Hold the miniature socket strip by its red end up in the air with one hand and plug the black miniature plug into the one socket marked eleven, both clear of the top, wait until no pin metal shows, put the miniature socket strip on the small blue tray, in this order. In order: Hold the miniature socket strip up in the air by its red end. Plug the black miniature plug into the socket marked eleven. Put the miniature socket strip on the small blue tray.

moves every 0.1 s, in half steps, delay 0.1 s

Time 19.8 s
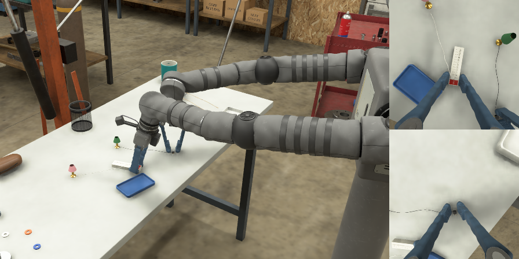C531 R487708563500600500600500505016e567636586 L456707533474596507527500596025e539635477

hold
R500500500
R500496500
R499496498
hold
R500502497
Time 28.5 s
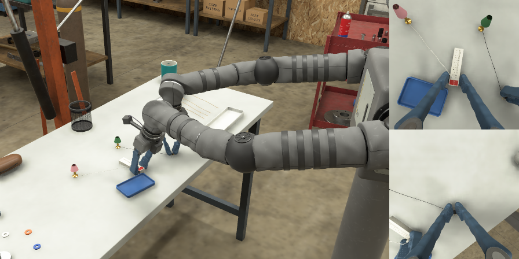C531 R486708559500600500595500532006e566635582 L458707532473594520560500580028e534637460

L503504500491498489500
hold
hold
hold
hold
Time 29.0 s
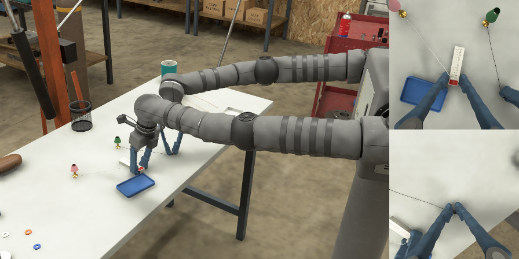C531 R486708559500600500595500532006e566635582 L459707532482597513560500580029e538634474

L500504500499500498471
hold
hold
hold
L500504500
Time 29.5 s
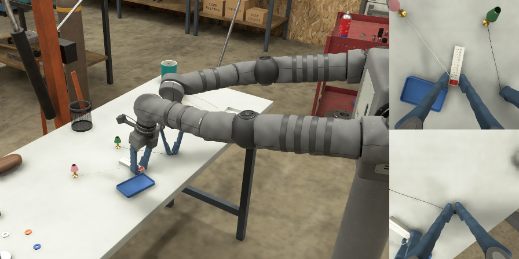C531 R486708559500600500595500532006e566635582 L459707532483598513560500580024e538634477

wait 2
R500502500 L500502500
R496492498497494500500 L499494498
R492482497494484502500 L497484497498504501500
R484470490487460509500 L493476495497520508500
R480464486480436517500 L492474494493538516500
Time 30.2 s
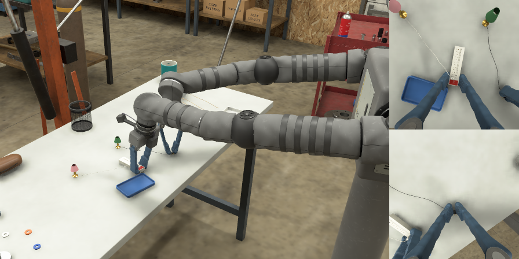C531 R485707559499600498593502537006e566635582 L459706532483598513561501580024e538633476

R479462479477420522500 L491478492492552525500
R481462474477414528500 L491480492495558528500
R483462467478412532500 L489482491496560529500
R483462462480412538500 L487484490499560530500
R483464459481414543500e519522541 L485486489502560530500
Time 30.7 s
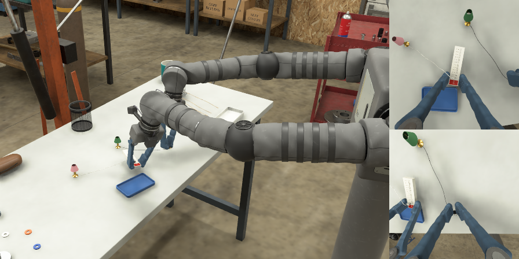C531 R481698553488597478553525581006e568634591 L456701530470594517585518550024e534632460

R485464455484416546500e520526536 L485488489506560529500
R485466452486418549500 L484488487508560528500
R486466449487420553500 L484490487511560528500
R484470448490422556500 L484492487513560528500
R483472446491424560500 L484494487518560527500
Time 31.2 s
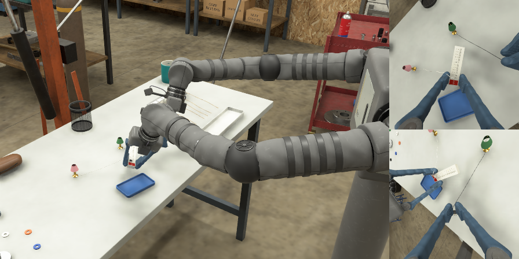C531 R478691543476587456485541590006e572638598 L453699527462585536592537510024e533636443

R477474446494428563500 L484494487519560526500
R474476451496430566500 L485494486522560523500
R469478458497434571500 L485496486524560522500
R463480463499436572500 L485498486527558519500
R460486471501440575500 L488498489524552516500
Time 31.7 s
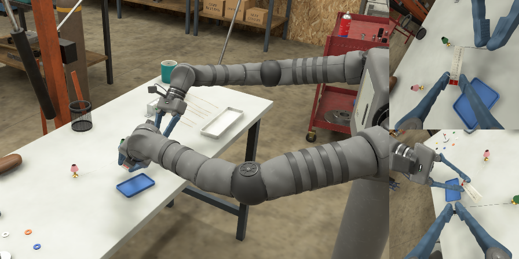C531 R472685533466570437426521564006e574644599 L450697525471571564582553477024e535643433

R459488477502444580500 L493498492522542513500
R461494486505448583500 L495498494515528508500
R465496490505454583500 L496498495510516505500
R472500495506462574500
R480502496505470564500 L499498498
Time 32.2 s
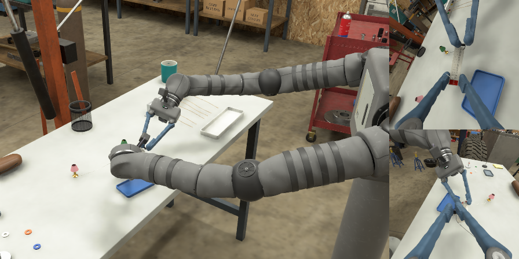C531 R464683528459549423409469529006e573651593 L448697523484560578570563466024e536647440

R486504499503480547500
R490506498503488531500
R494504500502494517500
hold
hold
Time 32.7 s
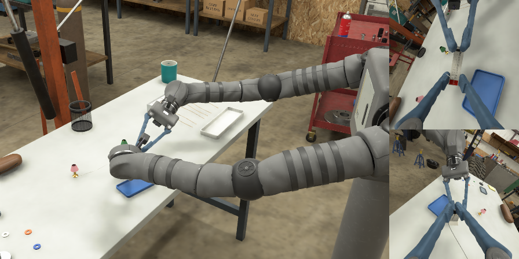C531 R462684528456539419419444517006e573654589 L448697523484560578570563466024e536647441

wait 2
R498502501
R498504501499498498500
R497504503
R497504503499498498500
R498504501499498498500
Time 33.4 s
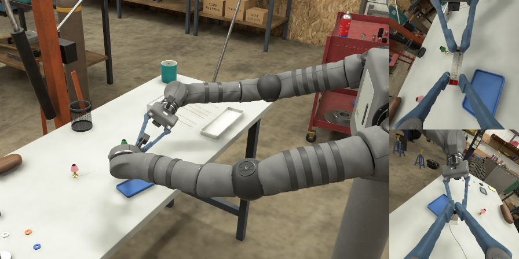C531 R461684528457538418419444517006e573654588 L448697523484560578570563466024e536647441

R498504504
hold
hold
L500500500500502500500
L500500500
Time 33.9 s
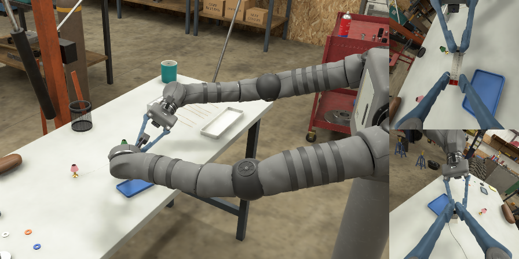C531 R461685529458538418418444516006e572652586 L448697523484560578570563466024e536647441

hold
hold
hold
R500500500
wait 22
R500500500498500501500
hold
hold
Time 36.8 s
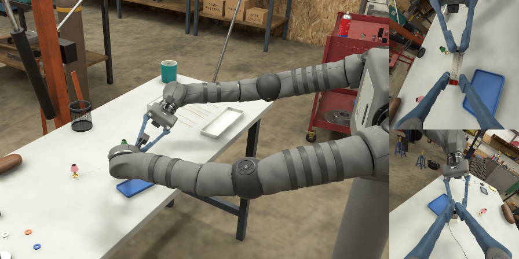C531 R461685529458538418419444516006e572652586 L448697523485560578570563465024e535646442

hold
hold
R498502501
hold
R498502501
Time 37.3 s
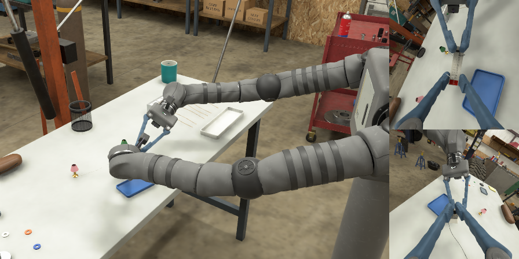C531 R461685529457537418419444517006e572653586 L448697523484560578570563465024e536646442

R500502503
R500504503
R498504504
R498504504
R498504504
R498504504
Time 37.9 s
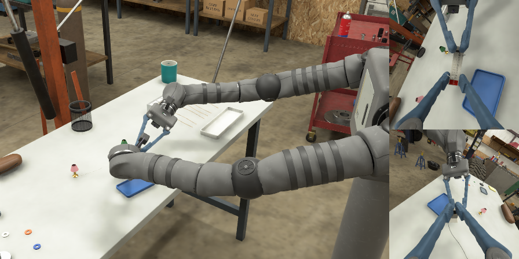C531 R461686529458537417419444517006e571652585 L448697523484561578570563465024e536646442

R498506504
R498504504
hold
hold
hold
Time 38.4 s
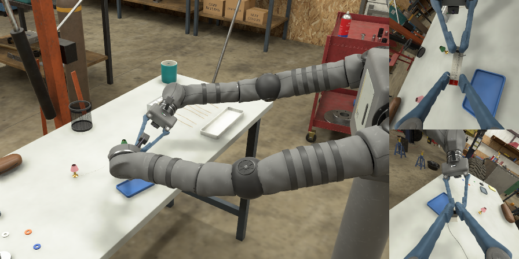C531 R460686530457537417419444517006e571652585 L448697523484561578570563465024e536646442

hold
R500500500
R502498499500502500540
R502498499500502500540
R502500499500500500540
R499498498500500500540
R500498497500500500533
hold
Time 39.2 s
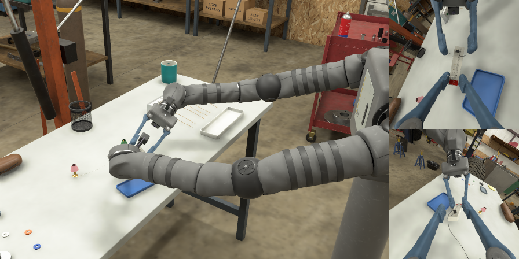C531 R461686530457537418419444517046e572653586 L448697523485560578570563465024e535646442

hold
hold
hold
R503502503496504493500 L500500500500500503500
R504502505493508482500 L500498500498502504500
R507502508487514469500 L499498498499502508500
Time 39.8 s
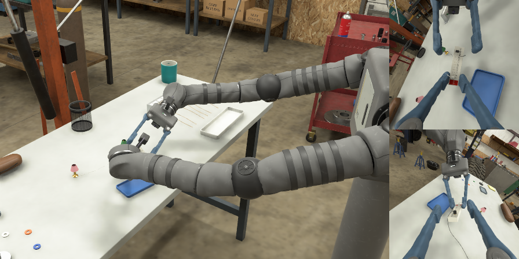C531 R461686530457537418419445518068e572653586 L448697523484560578570563465024e536646441

R508500509482518460500 L497496500498504510500
R508502509479522454500 L497496500499504511500
R508504509480524452500 L498494501498504513500
R505506509478524450500 L500494500498504513500
R504506507478524453500 L499496498499504514500
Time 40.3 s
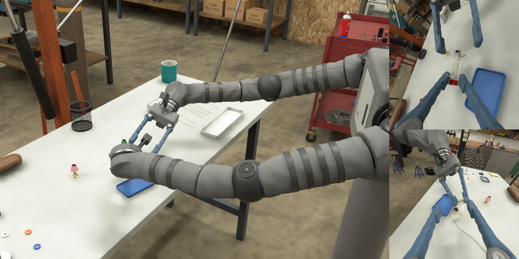C531 R462687532457540419410477537068e574654590 L448696523482560578563568462024e536647438

R501508507478524453500 L497496500499504514500
R500508506478526453500 L499496498498504513500
R498508504478526453500 L500494500498506513500
R497508503478526453500 L500496500498506513500
R496510501478526453500 L500496500498504513500
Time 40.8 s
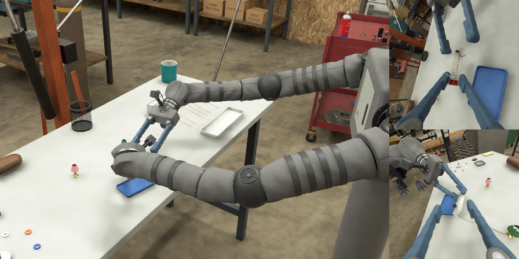C531 R462688533457542421416512553068e574654591 L448695522478560577556573459024e536648436

R496510498478526453500 L497496500498504513500
R495510497478526453500 L499494498498504513500
R495508497479526454474e495500485 L500494500498504513500
R495508497482524460500 L500496500496504511500
R496506493485520468500 L500496500498502510500
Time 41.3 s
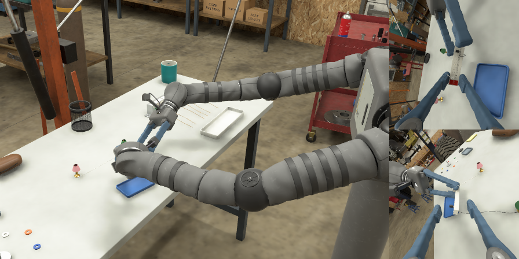C531 R461690533457545422438549562068e573653588 L447694522475559577547577456024e537649433

R498506494490516477500 L498498501498502507500
R499504496494510484500 L500498500
R499502498497506490500 L500498500
hold
hold
